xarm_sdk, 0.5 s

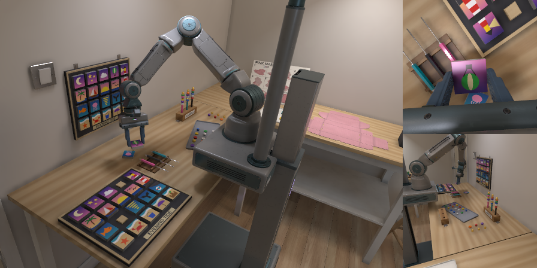R 427 256 924, -20 12 -97, 50 87 0, 49. Base. Camera -259 1006 1536, 40 -78 -48, -86 -50 9
arm.set_servo_cartesian([426.8, 256.5, 923.5, -179.9, -13.6, 150.2])
arm.set_gripper_position(382)
base.move(0.0, 0.0, 0.0)

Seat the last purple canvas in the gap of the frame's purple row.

arm.set_servo_cartesian([399.4, 377.6, 892.5, -180.1, -13.8, 175.6])
arm.set_gripper_position(335)
